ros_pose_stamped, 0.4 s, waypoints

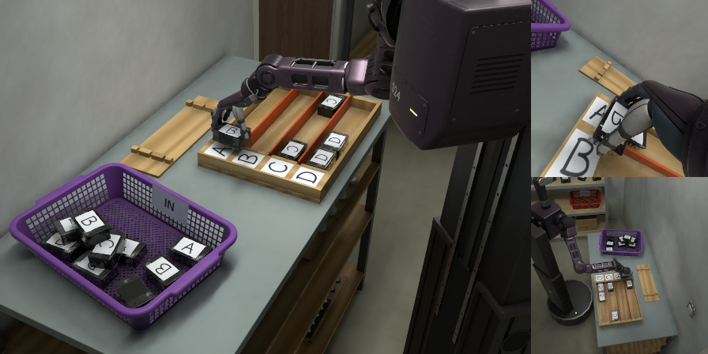R 287 -535 96, 10 10 -99, 72 -70 0, 78, tips 13 -10 103, 18 81 106, 3 80 106, -11 80 102, -23 76 92. Base. Camera 516 708 924, -20 -77 -61, -97 25 1
pose: {position: {x: 0.2869, y: -0.5349, z: 0.0961}, orientation: {x: -0.919, y: -0.388, z: -0.067, w: 0.027}}
gripper: {position: 0.0778}
thumb: {thumb_x: 0.0133, thumb_y: -0.0097, thumb_z: 0.1034}
index: {index_x: 0.0175, index_y: 0.0811, index_z: 0.1060}
middle: {middle_x: 0.0035, middle_y: 0.0803, middle_z: 0.1055}
ring: {ring_x: -0.0106, ring_y: 0.0804, ring_z: 0.1020}
little: {little_x: -0.0235, little_y: 0.0756, little_z: 0.0916}
base: {forward: 0.0000, left: 0.0000, turn_left: 0.000}

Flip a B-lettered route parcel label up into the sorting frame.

pose: {position: {x: 0.2882, y: -0.6072, z: 0.0999}, orientation: {x: -0.985, y: -0.156, z: -0.069, w: 0.032}}
gripper: {position: 0.0628}
thumb: {thumb_x: 0.0124, thumb_y: 0.0074, thumb_z: 0.1075}
index: {index_x: 0.0174, index_y: 0.0754, index_z: 0.1072}
middle: {middle_x: 0.0031, middle_y: 0.0713, middle_z: 0.1052}
ring: {ring_x: -0.0098, ring_y: 0.0776, ring_z: 0.1028}
little: {little_x: -0.0235, little_y: 0.0755, little_z: 0.0916}
base: {forward: -0.0002, left: -0.0002, turn_left: 0.000}
